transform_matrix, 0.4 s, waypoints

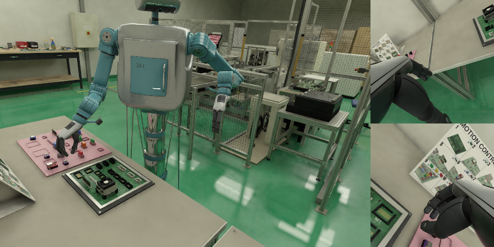R 465 -242 93, 7 -4 -100, 87 -49 8, 13, tips 15 33 124, 24 61 125, 6 61 125. L 256 376 230, 0 0 -100, -100 0 0, 96, tips 15 12 123, 21 -106 124, 4 -106 125. Base. Camera 1233 404 622, -91 -16 -38, -20 98 6
right matrix: 0.488 0.870 0.066 0.465 0.873 -0.487 -0.041 -0.242 -0.004 0.078 -0.997 0.093; gripper: 0.013; thumb: 0.015 0.033 0.124; index: 0.024 0.061 0.125; middle: 0.006 0.061 0.125
left matrix: -0.001 -1.000 0.000 0.256 -1.000 0.001 0.000 0.376 0.000 0.000 -1.000 0.230; gripper: 0.096; thumb: 0.015 0.012 0.123; index: 0.021 -0.106 0.124; middle: 0.004 -0.106 0.125
base: 0.000 0.000 0.000

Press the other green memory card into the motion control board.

right matrix: 0.488 0.870 0.066 0.466 0.873 -0.487 -0.042 -0.241 -0.005 0.078 -0.997 0.093; thumb: 0.015 0.032 0.124; middle: 0.007 0.060 0.125
left matrix: -0.001 -1.000 0.000 0.256 -1.000 0.001 -0.001 0.376 0.001 0.000 -1.000 0.229
base: -0.027 -0.045 0.002
